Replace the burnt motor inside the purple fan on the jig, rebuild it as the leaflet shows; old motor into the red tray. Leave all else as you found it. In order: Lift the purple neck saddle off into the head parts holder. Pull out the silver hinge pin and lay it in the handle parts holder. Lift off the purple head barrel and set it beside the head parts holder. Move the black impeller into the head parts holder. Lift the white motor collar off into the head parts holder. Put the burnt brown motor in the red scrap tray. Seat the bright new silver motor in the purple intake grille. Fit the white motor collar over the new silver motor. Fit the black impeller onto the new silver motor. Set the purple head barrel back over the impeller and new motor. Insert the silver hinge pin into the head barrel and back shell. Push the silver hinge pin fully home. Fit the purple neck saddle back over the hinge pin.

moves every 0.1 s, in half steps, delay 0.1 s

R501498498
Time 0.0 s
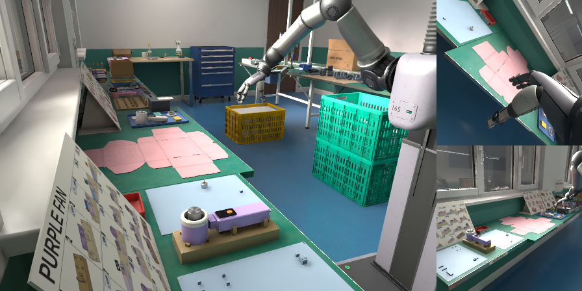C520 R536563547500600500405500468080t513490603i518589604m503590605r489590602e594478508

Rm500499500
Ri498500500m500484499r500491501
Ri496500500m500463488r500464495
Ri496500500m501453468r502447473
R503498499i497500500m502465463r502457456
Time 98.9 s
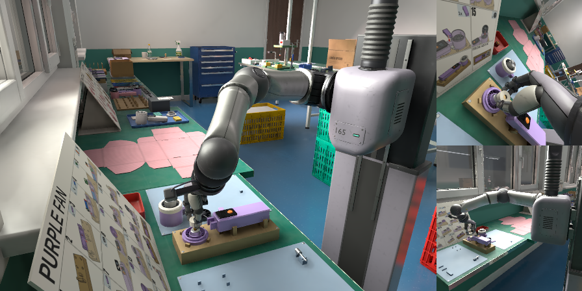C520 R491593385500600500462500592019t514522604i520552606m506554605r492536546e522529432

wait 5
R500496500
hold
R502498501
hold
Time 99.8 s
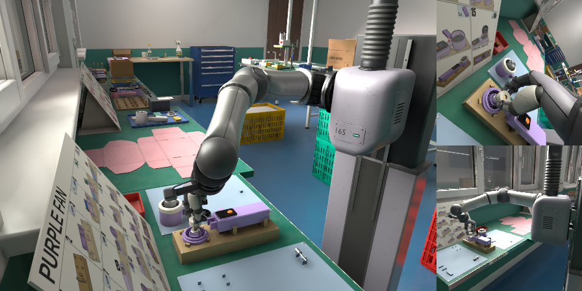C520 R490592385500600500462500592019t514522604i520552606m506554605r492536546e522529432

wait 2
R501506503t501521493m499491497
R499516504
R499524504
R501526503
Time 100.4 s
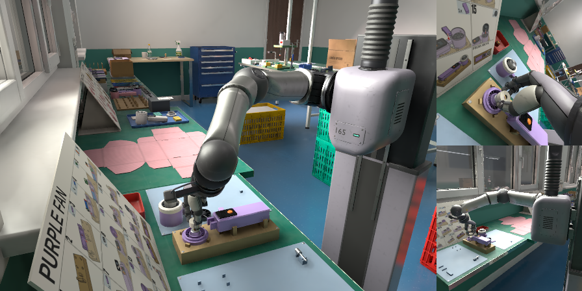C520 R490595386500600500462500592018t513522604i520552606m505554605r492536546e522530432

R502524501
R502522501
R502518501
R502512501
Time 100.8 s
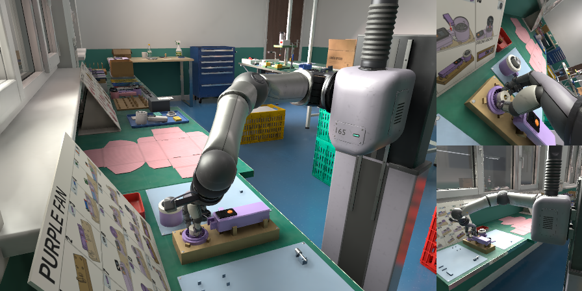C520 R490599386500600500462500592018t513522604i520552606m505554605r492536546e522533432

hold
hold
R502506501
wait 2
Rt501516496i498491497m500493498
R502504501t500506499i499497499m500498499
R502502501t500499500i500501500m500501500
R502500501t500498500i500502500m500502500
R502486501t500497500i500504500m500503500
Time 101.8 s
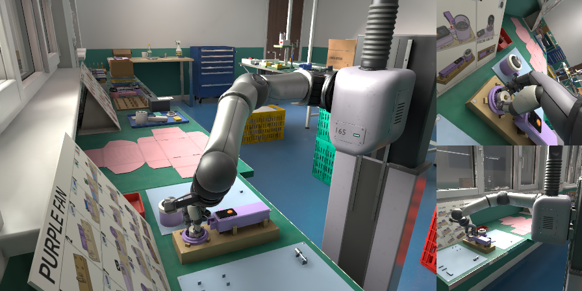C520 R490599386500600500462500592020t513521604i520552606m505555605r492536546e522533432

R503468503t500495500i500505500m500505500
R503438514t500487500i501516499m500512500r500499504
R506418530t500481499i500520499m500517500r500498506
R507432567t499488500i499516500r500498507e468422569
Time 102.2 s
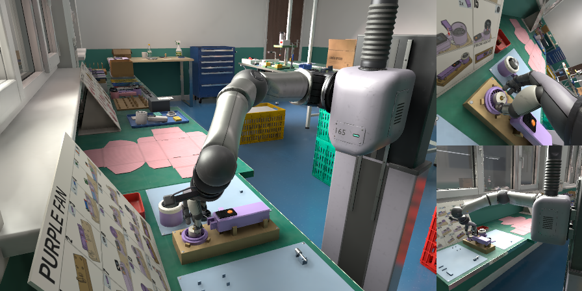C520 R490593387500600500462500592038t513512604i521563605m505564605r492535549e520527435

R511464602i499507500m501508500e458426595
R514494624r500500503
R515516627t500501500
R512550600
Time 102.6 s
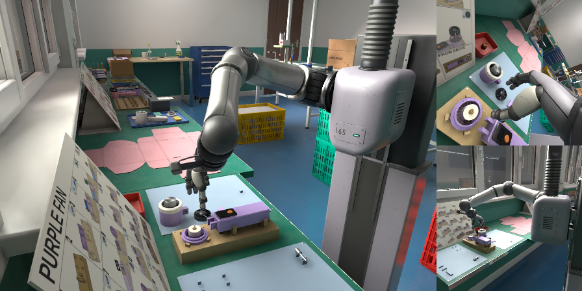C520 R492587404500600500462500592058t512503604i520574605m505575605r492534555e513516453

R509582567
R506590534
R505574515
R502544505
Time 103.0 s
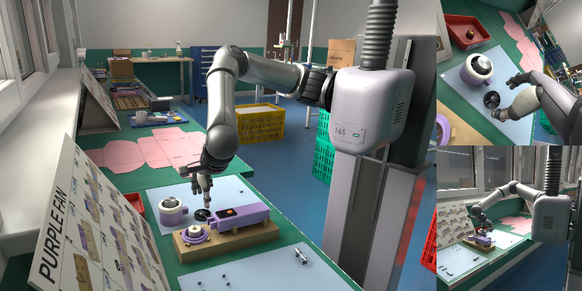C520 R493600415500600500462500592058t512504604i520574605m506575605r492534555e510520457

hold
hold
hold
hold
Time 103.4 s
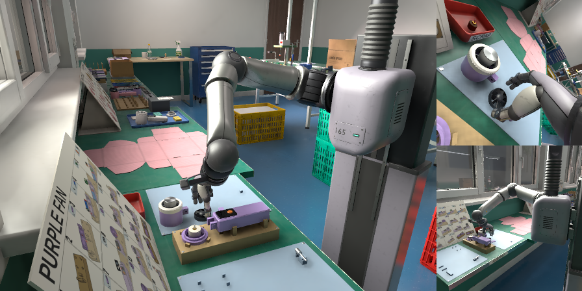C520 R493604415500600500462500592058t512504604i520574605m506575605r492534555e510522457

R503498499
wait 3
R502508501t500505500i500496500m500496500
R502518501t500506500i500495500m500495500
R502526501i500495500m500495500
R502526501t500505500i500495500m500495500
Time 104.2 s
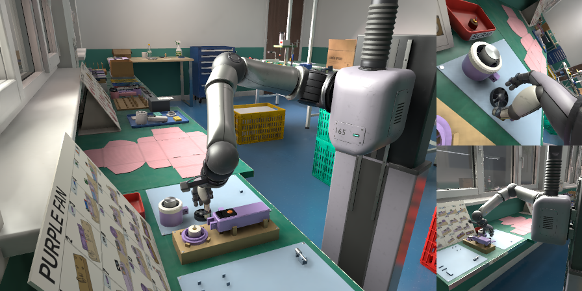C520 R493606415500600500462500592048t513509604i520570605m506570605r492534555e509523456

Rt500505500i500495500m500495500
R502508501i500495500m500495500
Rt500504500i500495500m500495500
Rt500499500i500495500m500498500
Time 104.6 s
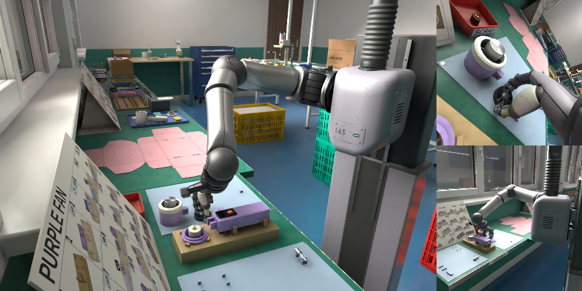C520 R493609416500600500462500592039t513513604i520565605m505565605r492534555e509524455

Rt500503500i500499500
Rt501510499i499497500m500496499r500500499
R502494501t501517497i499495499m500494498r500500497
R502486501t501516497i499494499m500493498
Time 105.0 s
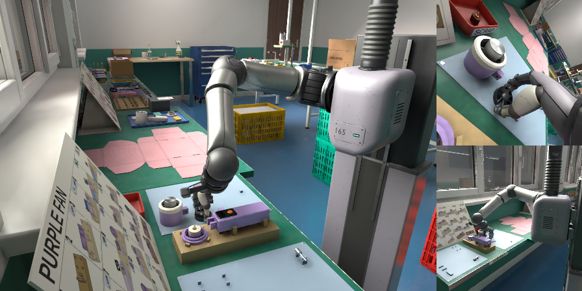C520 R493608416500600500462500592037t513514604i520564606m506564605r492534554e509524456

R502468501t501517497i499491498m499491498
R501446498t501516497r500500498
R500422489r500500498
R500404472r500500498
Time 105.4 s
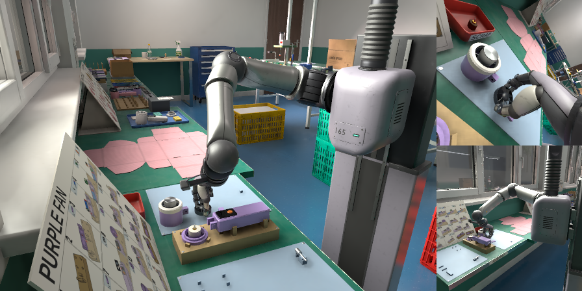C520 R493601415500600500462500592036t513514604i520563605m505564605r492534551e510520457

R498412442
R496440407r500500498
R494470383
R494490372
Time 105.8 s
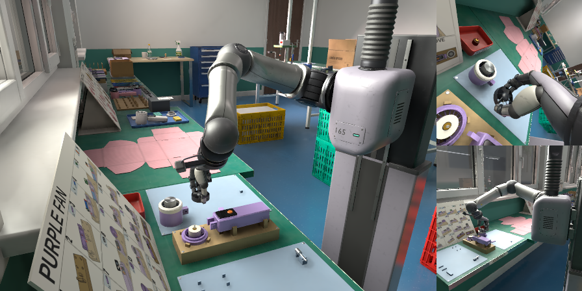C520 R491589402500600500462500592036t513514604i520563605m505564605r492534549e514518448

R497504388r500501499
R498520418
R500524453
hold
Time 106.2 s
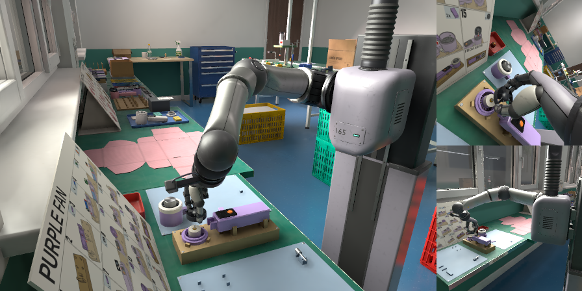C520 R491591386501600501462500593036t513514604i520563605m505564605r492535548e522527433

Rt500516497m501492498r500501499
hold
R502500501
hold
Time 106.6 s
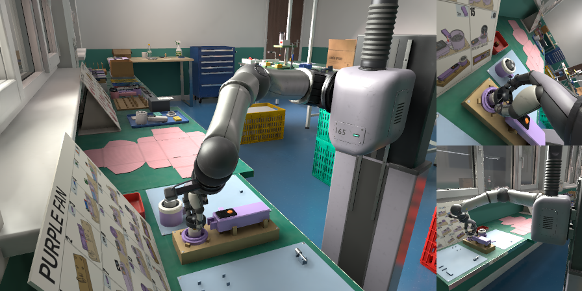C520 R491592386500600500462500592036t512514604i520563605m506564605r492536547e523528432

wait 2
R499502502
R496506500
R496510500
R498512499
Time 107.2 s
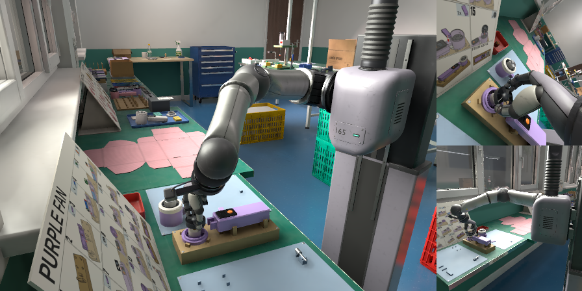C520 R490593386500600500462500592036t512514604i520563605m506564605r492536547e523529432

R502514501
R502514501
hold
hold
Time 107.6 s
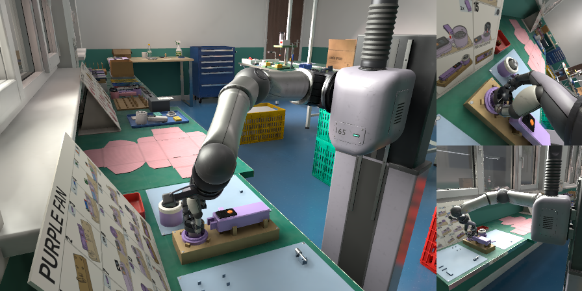C520 R490596386500600500462500592036t512514604i520563605m506564605r492536547e523530431

hold
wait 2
Rt501508499i500496500m500496499
Rt500499500i500499500m500499500
R502496501t500499500i500501500m500501500
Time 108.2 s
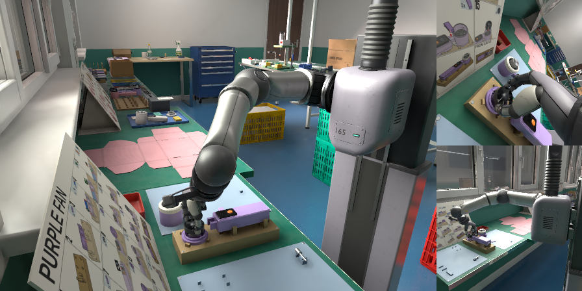C520 R490596386500600500462500592037t512514604i520563605m506564605r492536547e523530431

R502494501t500498500i500503500m500503500
R502484501t500497500i500504500m500504500
R500474504t500493500i500508500m500508500r500499502
R487464523t501486500i500515500m500515500r500499504
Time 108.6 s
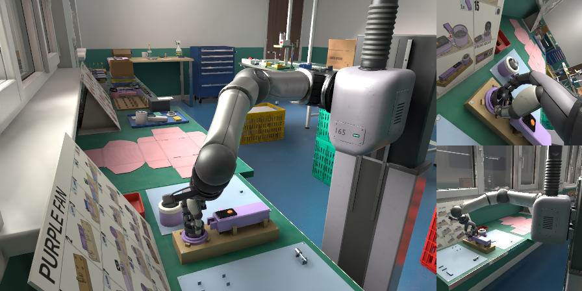C520 R490595386500600500462500592044t512510604i520567605m506568605r492536547e522529432

R472460547500498500500i500513500r500499504
R453470574r500499505
R440484593500496500500r500499505
R435494602500496500500i500501500
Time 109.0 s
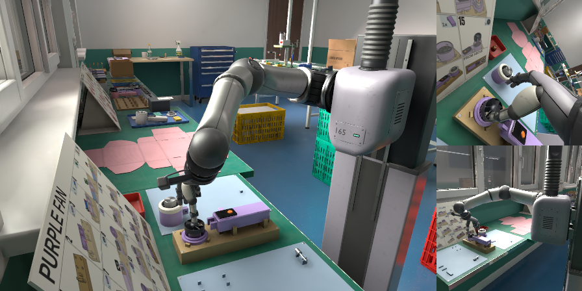C520 R484589394500600500461500592071t513498604i520581605m506581605r492534553e516522442

R439500597500496500500
R455512575
R473524545
R488522521
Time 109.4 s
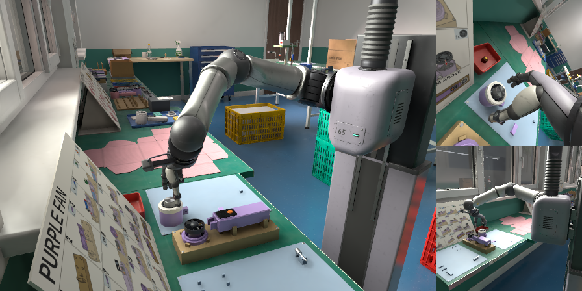C520 R474590409500600500459500591072t513497604i520582605m506582605r492534555e511520453

hold
hold
hold
hold
hold
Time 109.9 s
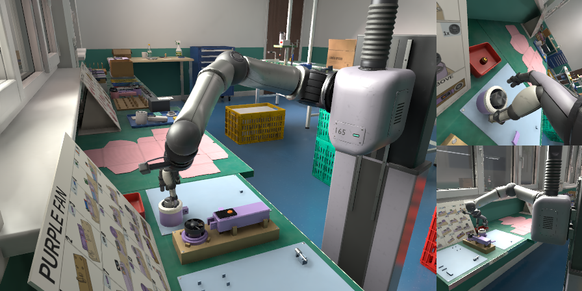C520 R473593411500600500459500591072t513497604i520582605m506582605r492534555e511521454

hold
R504512500500498500500t500506500i500495500m499495500
R504526501
R504542501t500505500i500496500m500495500
R502550501500498500500t500505500i500496500m500495500
R503546499500496500500t500505500i500496500m500495500
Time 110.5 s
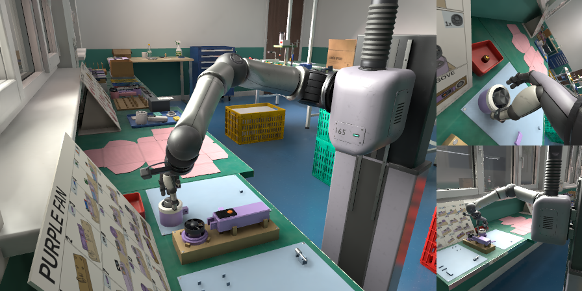C520 R473598411500600500458500591061t513503604i520577605m505577605r492534555e510524453

R504536500t500505500i500496500m500495500
R503520499t500505500i500496500m500495500
Rt499500500i500501500m500499500
Rt500511500i499495500m500495499r500500499
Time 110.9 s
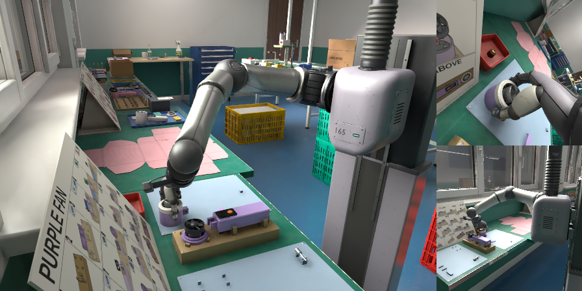C520 R473603411500600500457500590054t513506604i520573605m505573605r492534555e510527452

Rt501522497i499490499m500490498r500500498
R502500501t502530494i499485499m500485497r500500497
hold
R502486501t502529494i499484499m500484497r500500498
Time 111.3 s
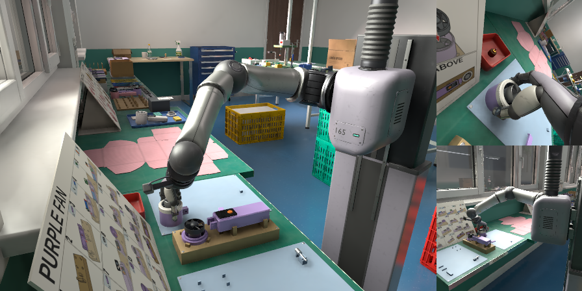C520 R473604411500600500457500590050t513509604i520572605m505572605r492534553e510527452

R502462501r500500498
R507430494r500500498
R515400482
R531402458500502500500t502530493r500500498
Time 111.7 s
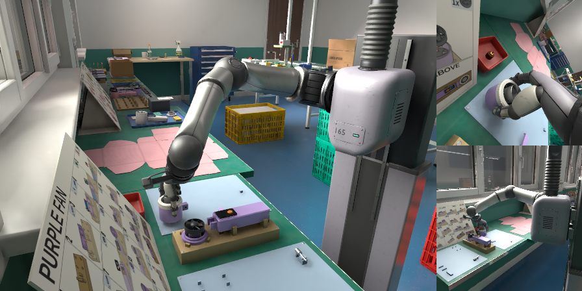C520 R473597411500600500457500590050t513509605i520572606m505572605r492534551e511522453

R551428427500504500500
R566460403500506500500
R575484391502508501500r500501498
R568498402
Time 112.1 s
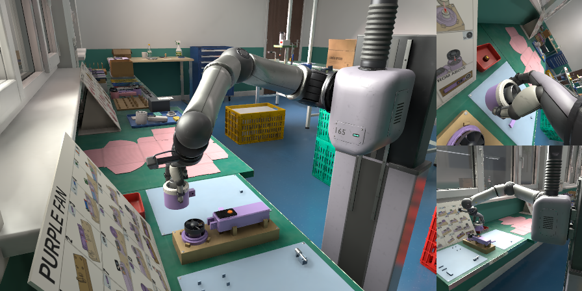C520 R482585398500600500459500591050t513509605i521572606m505572605r492534549e517520442

R554508424500506500500
R534510453
Rr499501500
hold
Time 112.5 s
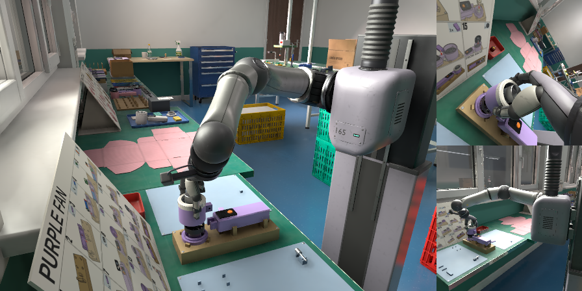C520 R490587386500600500462500593050t513509605i521572606m505572605r492535547e523525433

hold
R502498501
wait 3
R504504500500504500500
R505510498500506500500
R505514498500506500500
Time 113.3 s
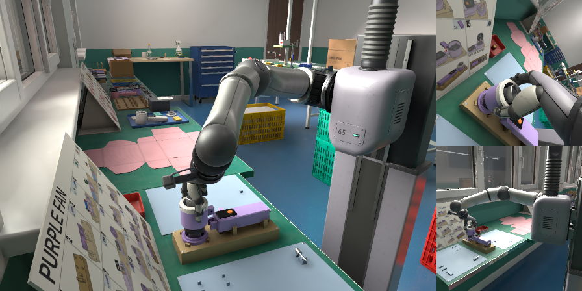C520 R490587385500600500463500593050t513509605i521572606m505572605r491536547e523526432

R503516497
R503518499
R502516501
R502510501
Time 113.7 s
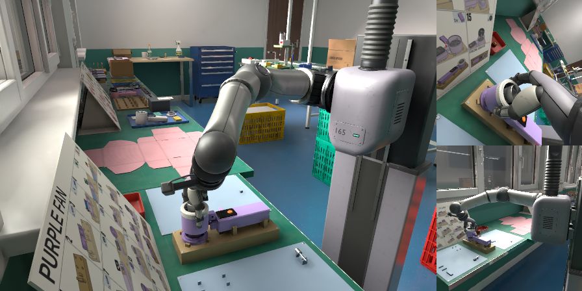C520 R491591385500600500465500594050t513509605i521572606m505572605r491536547e523528431

hold
hold
hold
R502504501
R501512503
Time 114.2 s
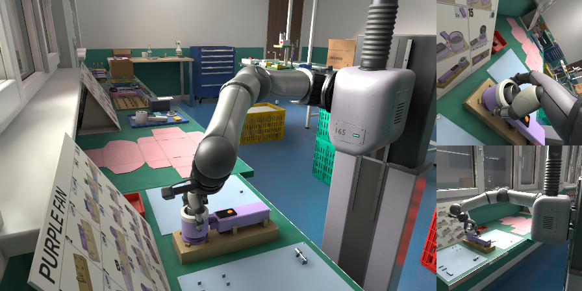C520 R491592385500600500465500594050t513509605i521572606m505572605r491536547e523529431

R501516503
R501514503
R502510501
R502508501
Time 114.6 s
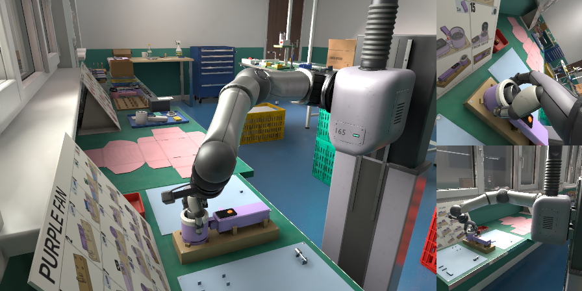C520 R490595385500600500465500594050t513509605i521572606m505572605r491536547e523530431

hold
R502506501
hold
hold
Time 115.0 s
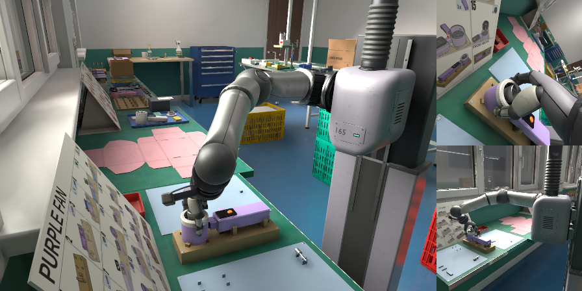C520 R490595385500600500465500594052t513508605i520572605m505572605r491536547e523530431

Rt502523496i498488499m500488498
R502502501t501508500i499496500m500496500
Rt500499500i500501500m500501500
R502500501t500498500i500502500m500502500
R503494499t500498500i500503500m500503500
R502482501t500497500i500504500m500504500
R502458501t500489499i500509500m500509500r500499503
R502438501t500491500i500506500m500506500r500499504
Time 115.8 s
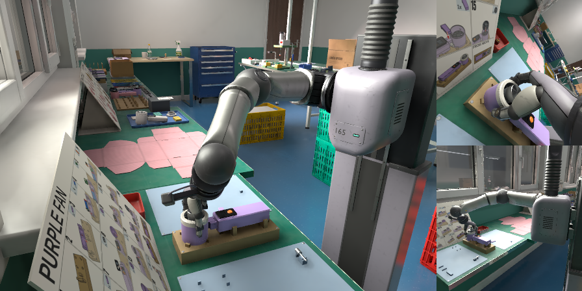C520 R490594385500600500465500594059t513504605i520576606m505577605r491535547e523529431

R502434501t500495500i500502500m500503500r501499505
R502442501r501499505
R502464501
Rt500501500
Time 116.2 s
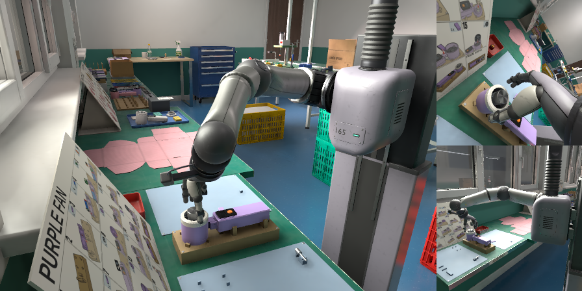C520 R490583385500600500465500594071t513497604i520580606m505581605r492534554e523524432

Rr500500501
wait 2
Ri499501500m500499500
Rt500498500i498503500m499488498
Rt500495499i495506499m499466485
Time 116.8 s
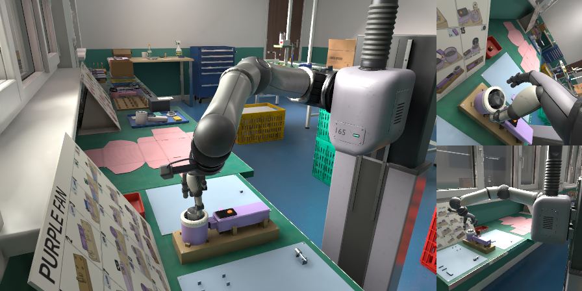C520 R490582385500600500465500594070t513498604i520581606m505581605r492534555e523524432

Rt500493499i494507498m499461469
Rt500494499i495505498m501471461
Ri498503499m500488474
Ri499501500m501497488
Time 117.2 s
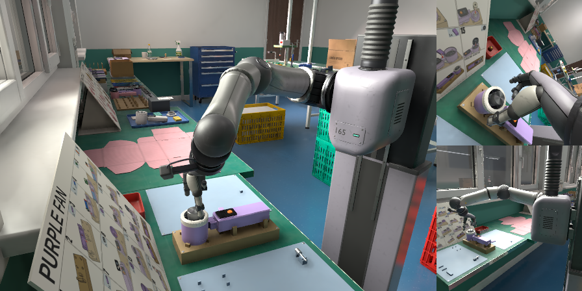C520 R490582385500600500465500594060t513490603i514589604m505538570r492534555e523524432

Rt500499500m500499496
hold
R504498500499498502500t500510501i499494501
R513498499497492501500t500512501i499488501
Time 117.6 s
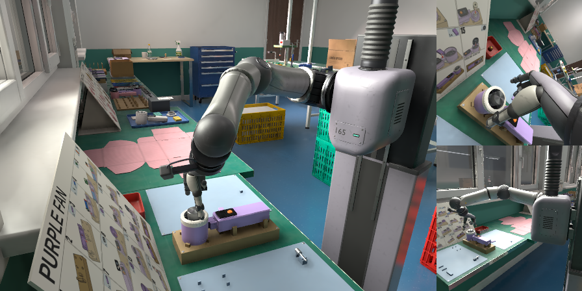C520 R490582385500600500465500594060t513489603i513589604m505537563r492534555e523523432

R524498498495484502500t500512501i500488501
R537498499492472504500t500511500i500487500
R546500498487464506500t500512500i500487500
R552500498487460506500t500512500i500487500
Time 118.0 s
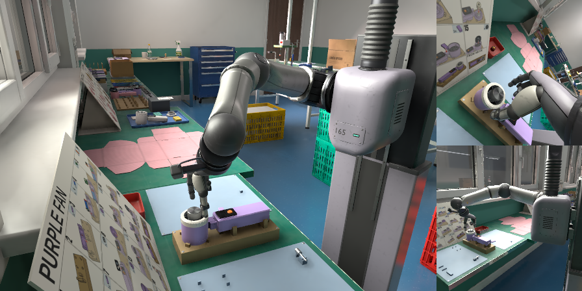C520 R494583385499600497454502589036t513505605i513572605m505536562r492534555e521518437

R555500497485458505500t500511500i500488500
R555502497487458506500t500509500i500489500
R552502498487458506500t500508500i500495500
R552504498487458506500t500503500i500496500
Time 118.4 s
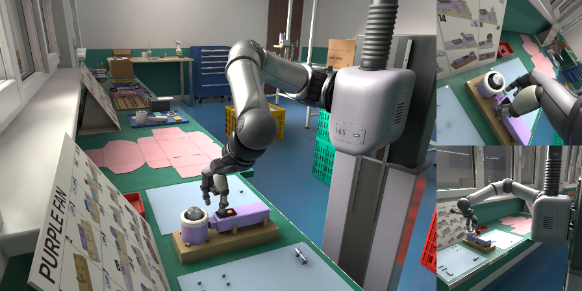C520 R503583384497599488434507574016t512518605i513558605m505536562r492534555e520512443

R550504497485458505500t500504500
R551506495485458505500t500504499i500495499
R550506497488458504500t500501500i500499500
R550508497488458504500t501506499i501494499
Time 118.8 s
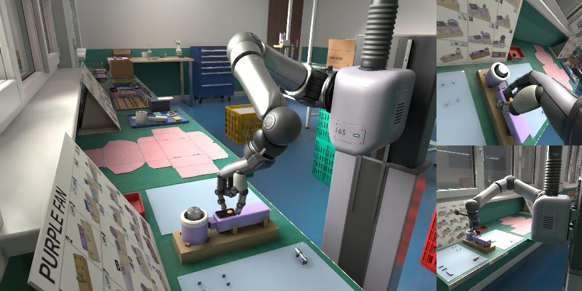C520 R512584383497598479417509555009t513523604i513554605m505536562r492534555e519509447

R550510497487458506500t500499500i500501500
R555514497487458506500t499500500
R555514495487458506500t499498501
R557516496485458505500
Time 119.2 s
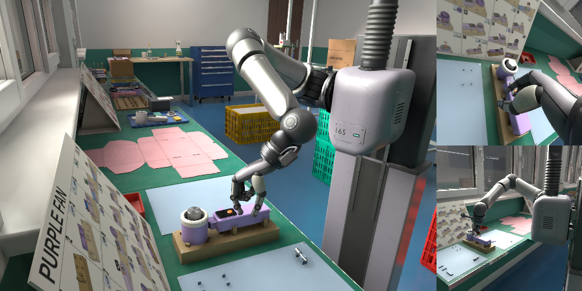C520 R520586382500596472406510531009t512524604i513554605m505536562r492534555e519507449

R555518495485458505500
R555522497487458506500
R553522496487458506500
R553524496487458506500
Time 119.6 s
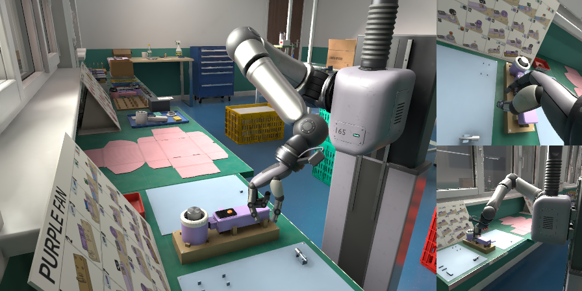C520 R530590381505593464400508506010t512523605i513555605m505536562r492534555e519507449

R553524496486458503500
R551524495488458504500
R548526497487458506500
R546530496487460506500
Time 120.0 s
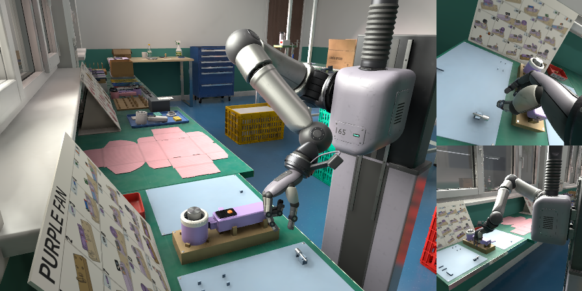C520 R540594380513590459403503477010t512523605i513555605m505536562r492534555e518509448

R539536498488466504500
R529542498493478502500
R517544500
R509530499
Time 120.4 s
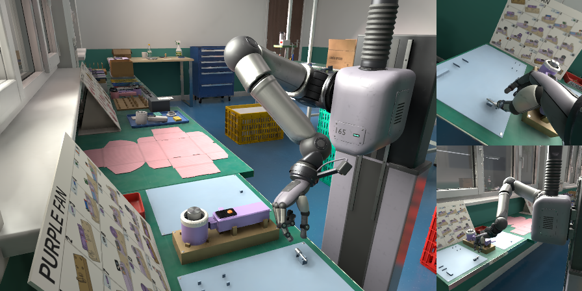C520 R545600380517589457407500463010t512523605i513555605m505536562r492534555e517514445

hold
hold
hold
hold
hold
